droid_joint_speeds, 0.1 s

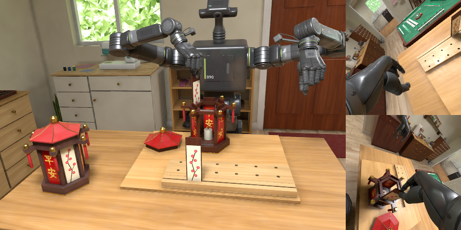R joints 124 49 -85 121 -76 65 -156, 387 -77 317, 5 5 -100, 60 80 7, 0, tips 15 41 124, 16 55 125, 7 45 63, -10 43 56, -22 42 51. L joints 126 66 -97 108 81 -76 43, 506 317 290, 6 -1 -100, -100 0 -6, 18, tips 15 -23 124, 15 -70 126, 6 -43 74, -10 -40 66, -22 -39 60. Torso joints 240. Base. Camera 1505 74 589, -91 -21 -37, -20 98 -6

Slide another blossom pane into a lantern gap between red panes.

[-0.35, 0.11, -0.19, 0.32, -0.53, -0.28, 0.19, 1.00, 0.000, 0.000, 0.000, 0.000, 0.000, 0.000, 0.000, 0.000, 0.000, 0.000, 0.000, 0.000, 0.000, 0.000, 0.000, 0.00, 0.00, 0.00, 0.00, 0.00, 0.00, 0.00, 0.81, 0.000, 0.000, 0.000, 0.000, 0.000, 0.000, 0.000, 0.000, 0.000, 0.000, 0.000, 0.000, 0.000, 0.000, 0.000, -0.001, 0.000, 0.000, 0.00]
